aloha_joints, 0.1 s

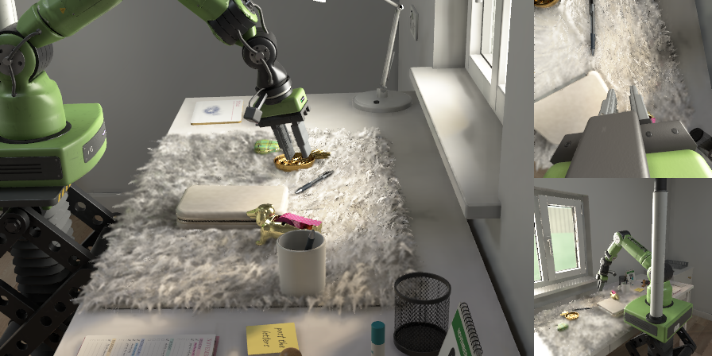R joints 1 52 -8 88 -15 24 -68, 549 -4 138, 28 10 -96, 92 -33 23, 26. Torso joints 223. Camera 601 -1466 697, -7 92 -39, 100 6 -5
[0.011, 0.905, -0.139, 1.536, -0.256, 0.413, -1.192, 0.27, 0.223]

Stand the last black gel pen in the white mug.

[0.047, 0.971, -0.011, 1.530, -0.303, 0.349, -0.981, 0.27, 0.223]
